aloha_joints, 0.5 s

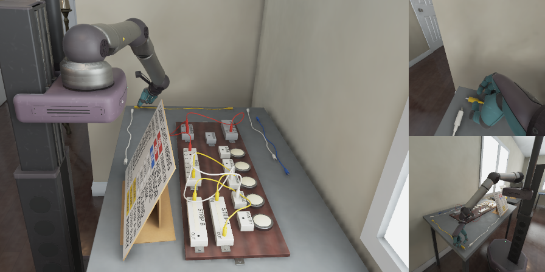R joints -73 94 -6 43 -94 -38 109, 149 678 818, -53 5 -85, 8 100 0, 9, tips 17 30 106, 18 64 108, 6 43 75, -10 40 66, -22 39 60. Torso joints 853. Base. Camera 265 -984 1510, 12 88 -46, 99 -10 6
[-1.267, 1.643, -0.110, 0.755, -1.641, -0.660, 1.911, 0.09, 0.017, 0.030, 0.106, 0.018, 0.064, 0.108, 0.006, 0.043, 0.075, -0.010, 0.040, 0.066, -0.022, 0.039, 0.060, 0.853, 0.000, 0.000, 0.000]

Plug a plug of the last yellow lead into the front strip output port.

[-1.269, 1.768, -0.162, 0.551, -1.717, -0.740, 2.008, 0.01, 0.017, 0.035, 0.106, 0.018, 0.057, 0.108, 0.006, 0.043, 0.075, -0.010, 0.040, 0.066, -0.021, 0.039, 0.060, 0.853, 0.000, 0.000, 0.000]
